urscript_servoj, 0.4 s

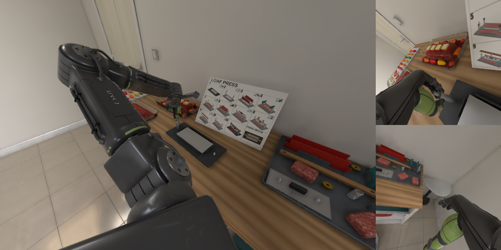R joints 155 72 -91 123 -68 107 -126, 278 -286 365, 0 0 -100, 100 0 0, 96, tips 15 -12 123, 21 106 124, 4 106 125, -13 107 122, -28 104 102. L joints 42 131 -70 112 68 -53 89, 184 677 97, -1 1 -100, -12 -99 -1, 7, tips 15 -31 124, 23 -57 126, 6 -50 123, -10 -41 57, -22 -41 52. Torso joints 397. Base. Head 71 37. Camera 47 83 500, 26 75 -60, 94 -33 0
servoj([2.7080, 1.2632, -1.5829, 2.1488, -1.1851, 1.8661, -2.1996]) # right
rq_move(0) # right
set_thumb([0.015, -0.012, 0.123]) # right
set_index([0.021, 0.106, 0.124]) # right
set_middle([0.004, 0.106, 0.125]) # right
set_ring([-0.013, 0.107, 0.122]) # right
set_little([-0.028, 0.104, 0.102]) # right
servoj([0.7284, 2.2794, -1.2289, 1.9601, 1.1924, -0.9309, 1.5466]) # left
rq_move(236) # left
set_thumb([0.015, -0.031, 0.124]) # left
set_index([0.023, -0.057, 0.126]) # left
set_middle([0.006, -0.050, 0.123]) # left
set_ring([-0.010, -0.041, 0.057]) # left
set_little([-0.022, -0.041, 0.052]) # left
set_torso([0.397])
set_base([0.000, 0.000, 0.0000])
set_head([1.2369, 0.6495])

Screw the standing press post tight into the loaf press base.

servoj([2.7079, 1.2624, -1.5829, 2.1480, -1.1854, 1.8660, -2.1996]) # right
servoj([0.8136, 2.3437, -1.3573, 1.8908, 1.4581, -0.5550, 0.7949]) # left
rq_move(255) # left
set_thumb([0.018, -0.056, 0.115]) # left
set_index([0.020, -0.040, 0.119]) # left
set_middle([0.006, -0.046, 0.121]) # left
set_ring([-0.010, -0.043, 0.056]) # left
set_little([-0.022, -0.042, 0.051]) # left
set_base([0.000, 0.000, 0.0001])
